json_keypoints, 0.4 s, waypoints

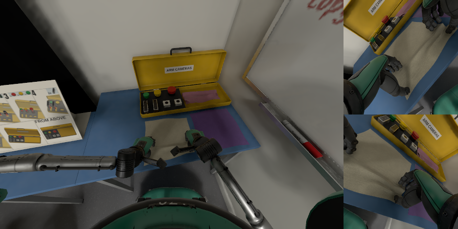R 358 -87 774, 0 0 -100, 99 12 0, 37, tips 16 24 124, 21 76 125, 4 76 125, -13 74 122, -27 76 110. L 320 103 774, 0 0 -100, -99 15 0, 63, tips 15 -6 124, 21 -85 125, 4 -83 125, -13 -85 122, -28 -86 110. Base. Head 0 46. Camera 121 0 1315, 62 0 -78, 0 -100 0
{"right": {"points": [357.3, -86.8, 894.5, 329.3, -90.6, 774.4, 386.1, -84.0, 774.5], "thumb": [15.6, 24.0, 123.6], "index": [21.0, 76.0, 125.1], "middle": [3.8, 76.5, 124.9], "ring": [-12.7, 73.6, 121.7], "little": [-27.4, 75.6, 109.8]}, "left": {"points": [319.8, 102.9, 894.3, 279.1, 109.7, 774.2, 361.3, 97.3, 774.4], "thumb": [15.0, -5.7, 124.3], "index": [21.1, -84.8, 125.1], "middle": [4.0, -82.9, 124.8], "ring": [-12.6, -84.6, 121.9], "little": [-27.8, -86.0, 109.6]}, "base": [0.0, 0.0, 0.000], "head": [0.000, 0.802]}

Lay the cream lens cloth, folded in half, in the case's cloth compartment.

{"right": {"points": [357.2, -86.8, 889.1, 313.5, -92.5, 769.7, 397.8, -82.7, 768.6], "thumb": [15.0, 4.3, 123.9], "index": [20.8, 86.7, 125.0], "middle": [3.8, 85.6, 124.7], "ring": [-12.7, 83.2, 121.6], "little": [-27.4, 85.2, 108.8]}, "left": {"points": [321.3, 103.9, 890.0, 293.2, 108.8, 770.3, 347.1, 100.8, 769.7], "thumb": [15.9, -28.7, 122.3], "index": [21.2, -72.5, 124.1], "middle": [4.1, -76.7, 123.8], "ring": [-12.6, -77.6, 121.9], "little": [-27.8, -78.6, 108.7]}, "base": [0.1, 0.0, 0.000]}
